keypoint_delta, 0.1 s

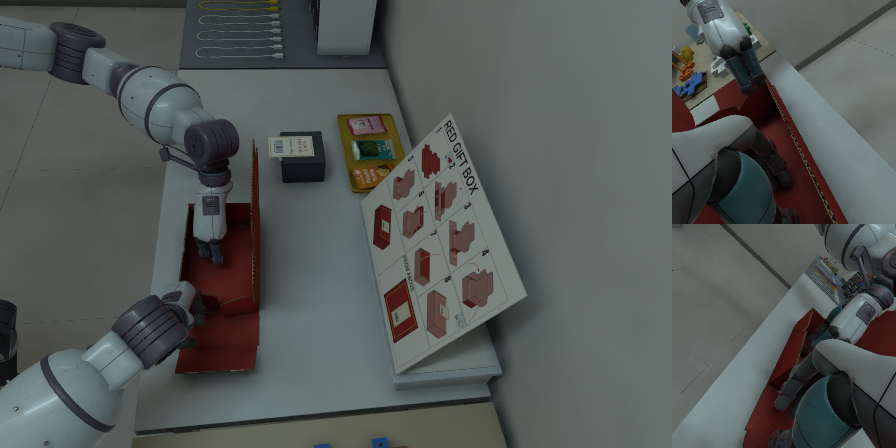R -214 908 454, 16 99 2, -10 0 100, 25, tips 21 35 153, 30 81 155, 6 80 154. L -208 926 682, -3 98 20, -12 -20 97, 30, tips 21 -33 154, 30 -82 154, 6 -85 154. Base. Camera 953, 6 77 63, 100 -8 0

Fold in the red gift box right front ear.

R516500513488502493487503502m500501500 L500510499500498511502502497t500500500i500485502m500499501 B500500500
